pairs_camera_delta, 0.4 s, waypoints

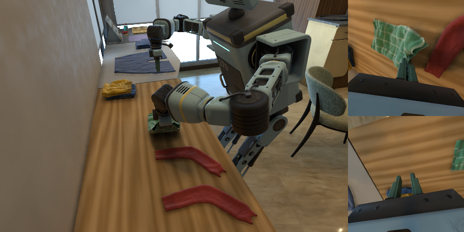R -97 -287 1293, 3 84 55, 22 53 -82, 24. L -44 39 935, -5 51 86, 16 85 -50, 2. Base. Camera 1445, -4 -84 -55

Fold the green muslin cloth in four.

R: position x=+0 y=+0 z=+0 | L: position x=+0 y=-1 z=-3 rotation rx=-0.5 ry=+0.3 rz=-0.1 grip=+1 | base forward=+0 left=+0 turn_left=+0.0
